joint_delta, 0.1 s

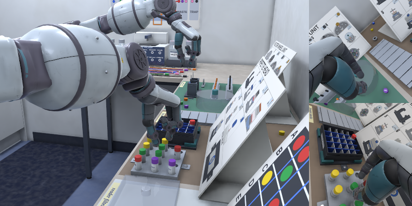R joints 140 23 -101 101 80 -47 34, 739 170 74, 4 4 -100, 61 79 6, 12, tips 21 35 153, 23 81 155, 9 54 93. L joints -18 100 71 80 103 -72 -16, 723 674 201, -1 0 -100, -97 25 1, 1, tips 21 -42 153, 24 -73 155, 9 -55 93. Torso joints 279. Camera 906 -564 407, -24 92 -30, 97 25 0

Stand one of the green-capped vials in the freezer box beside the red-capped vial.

R490499494504479505517500t500500500i499500500m499500500 L500500500500500500500499t500500500i500500500m500500500
